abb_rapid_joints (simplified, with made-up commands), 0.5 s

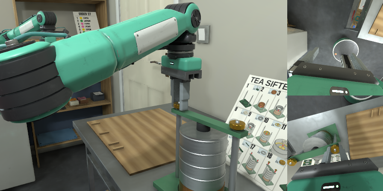R joints 111 74 -96 92 -84 103 -157, 544 -538 234, 1 0 -100, 8 100 0, 26. L joints 113 69 -83 129 115 -106 64, 389 307 275, 0 0 -100, 0 -100 0, 110. Torso joints 549. Base. Camera 164 -1005 419, 49 83 -26, 86 -51 -2
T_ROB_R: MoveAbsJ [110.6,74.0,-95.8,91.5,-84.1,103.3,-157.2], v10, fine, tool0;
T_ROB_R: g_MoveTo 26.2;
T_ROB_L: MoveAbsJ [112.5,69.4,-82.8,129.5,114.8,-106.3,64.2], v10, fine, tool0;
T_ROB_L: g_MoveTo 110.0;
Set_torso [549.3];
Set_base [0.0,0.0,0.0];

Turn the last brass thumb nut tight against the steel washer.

T_ROB_R: MoveAbsJ [109.8,74.1,-94.8,91.4,-84.0,103.4,-133.5], v10, fine, tool0;
T_ROB_R: g_MoveTo 0.1;
Set_base [0.1,0.0,0.0];
